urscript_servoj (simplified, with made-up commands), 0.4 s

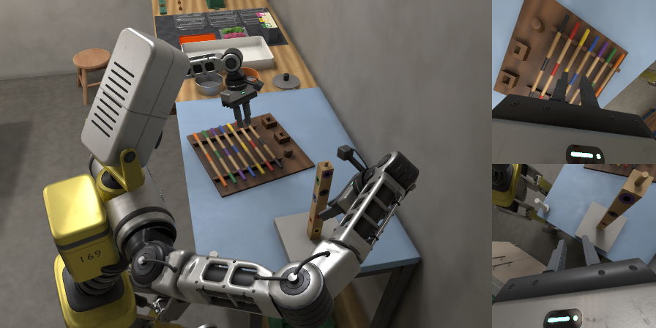R joints 122 51 -107 77 141 -102 -85, 434 -241 286, -25 47 -85, 89 46 0, 30. L joints 89 58 -76 88 101 -92 -44, 488 287 155, 6 -27 -96, -97 -26 1, 23. Torso joints 299. Base. Camera -23 -724 1005, 34 66 -68, 89 -45 0
right: servoj([2.1373, 0.8887, -1.8684, 1.3470, 2.4555, -1.7815, -1.4777])
right: rq_move(185)
left: servoj([1.5499, 1.0192, -1.3226, 1.5419, 1.7622, -1.6087, -0.7598])
left: rq_move(201)
set_torso([0.299])
set_base([0.000, 0.000, 0.0000])

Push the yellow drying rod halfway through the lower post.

right: servoj([2.1504, 0.5760, -1.8366, 1.0231, 2.5324, -1.8392, -1.4311])
left: servoj([1.4549, 1.0348, -1.3616, 1.3172, 1.7038, -1.6051, -1.2537])
set_base([0.000, 0.000, -0.0001])
